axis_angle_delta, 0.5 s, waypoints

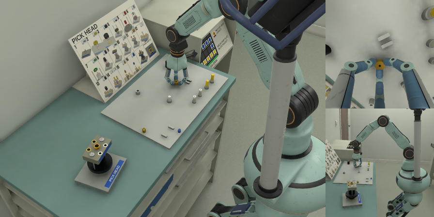R 493 -25 29, 0 -1 -100, -70 72 0, 19, tips 0 -18 146, 15 9 146, -15 8 146. Base. Camera -285 889 1041, 49 -52 -70, -72 -69 1

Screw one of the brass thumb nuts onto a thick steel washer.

position: -1.3 5.7 3.0; rotation: 0.00 0.00 1.00 10.1; gripper: 0.4; thumb: 0.0 0.8 -0.3; index: -1.0 -0.6 -0.5; middle: 1.0 -0.5 -0.5
base: 0.0 -0.1 0.0
